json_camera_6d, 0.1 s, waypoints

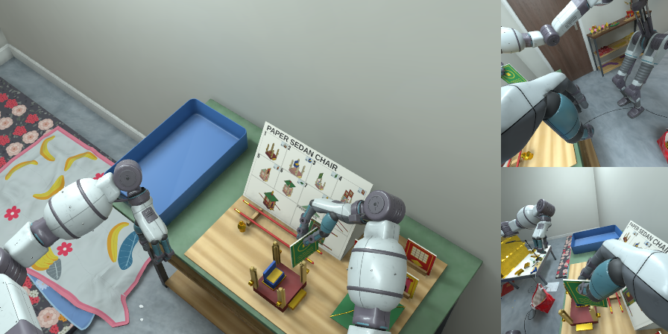R 154 195 1659, -52 75 41, -52 -66 54, 0, tips 22 47 153, 30 66 155, 6 68 154. L -291 253 1773, -5 73 68, -71 -51 49, 40, tips 22 -28 153, 30 -88 154, 6 -88 155. Base. Camera 1761, -8 -60 -80
{"right": {"position": [0.154, 0.195, 1.659], "rotation": [-0.678, -0.066, -0.732, -0.524, -0.655, 0.544], "gripper": 0.000, "thumb": [0.022, 0.047, 0.153], "index": [0.030, 0.066, 0.155], "middle": [0.006, 0.068, 0.154]}, "left": {"position": [-0.291, 0.253, 1.773], "rotation": [-0.703, 0.464, -0.539, -0.710, -0.506, 0.490], "gripper": 0.040, "thumb": [0.022, -0.028, 0.153], "index": [0.030, -0.088, 0.154], "middle": [0.006, -0.088, 0.155]}, "base": [0.000, 0.000, 0.000]}

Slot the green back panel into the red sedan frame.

{"right": {"position": [0.097, 0.188, 1.672], "rotation": [-0.603, -0.001, -0.798, -0.651, -0.577, 0.493], "gripper": 0.001, "thumb": [0.023, 0.055, 0.150], "index": [0.030, 0.061, 0.153], "middle": [0.006, 0.066, 0.153]}, "left": {"position": [-0.291, 0.253, 1.773], "rotation": [-0.703, 0.464, -0.539, -0.710, -0.505, 0.491], "gripper": 0.040, "thumb": [0.022, -0.027, 0.153], "index": [0.030, -0.087, 0.154], "middle": [0.006, -0.087, 0.155]}, "base": [0.001, 0.000, 0.000]}
